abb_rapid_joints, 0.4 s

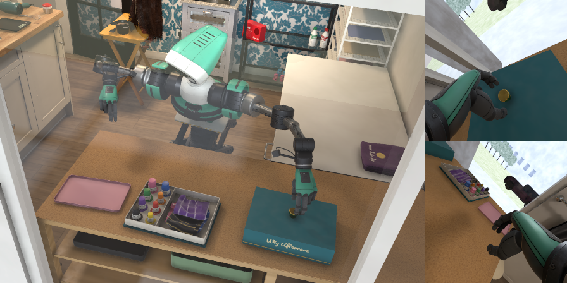R joints 151 84 -99 125 98 -65 18, 507 -234 980, 18 10 -98, 87 45 21, 37, tips 15 21 125, 24 73 125, 7 73 125, -10 40 66, -21 39 60. L joints 134 61 -99 43 86 -68 6, 660 623 937, 1 0 -100, -91 -42 -1, 60, tips 15 -9 124, 24 -84 126, 6 -84 125, -10 -40 66, -22 -39 59. Torso joints 88. Base. Camera 1807 655 1993, -77 -25 -59, -36 93 7
T_ROB_R: MoveAbsJ [151.3,84.0,-99.3,125.5,97.7,-65.3,18.2], vmax, fine, tool0;
T_ROB_R: g_MoveTo 36.7;
T_ROB_R: Set_thumb [15.0,20.9,124.6];
T_ROB_R: Set_index [23.7,72.7,125.3];
T_ROB_R: Set_middle [6.6,72.5,125.5];
T_ROB_R: Set_ring [-9.8,40.0,65.9];
T_ROB_R: Set_little [-21.4,39.3,59.6];
T_ROB_L: MoveAbsJ [134.0,60.6,-99.0,42.6,85.5,-68.3,6.3], vmax, fine, tool0;
T_ROB_L: g_MoveTo 59.9;
T_ROB_L: Set_thumb [15.4,-9.0,124.4];
T_ROB_L: Set_index [24.0,-83.6,125.5];
T_ROB_L: Set_middle [6.4,-84.2,125.1];
T_ROB_L: Set_ring [-9.8,-40.0,66.0];
T_ROB_L: Set_little [-21.6,-39.4,59.4];
Set_torso [87.6];
Set_base [0.0,0.0,0.0];

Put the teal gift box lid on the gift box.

T_ROB_R: g_MoveTo 36.9;
T_ROB_R: Set_thumb [15.1,21.1,124.4];
T_ROB_R: Set_index [23.3,72.5,125.4];
T_ROB_R: Set_middle [6.5,72.5,125.3];
T_ROB_R: Set_ring [-9.8,40.0,65.7];
T_ROB_R: Set_little [-21.4,39.4,59.4];
T_ROB_L: MoveAbsJ [130.9,60.9,-98.7,43.1,85.9,-66.1,7.0], vmax, fine, tool0;
T_ROB_L: g_MoveTo 49.0;
T_ROB_L: Set_thumb [15.5,-14.2,124.4];
T_ROB_L: Set_index [24.0,-79.6,125.5];
T_ROB_L: Set_middle [6.4,-79.2,125.1];
T_ROB_L: Set_ring [-9.8,-40.2,66.5];
T_ROB_L: Set_little [-21.4,-39.2,58.8];
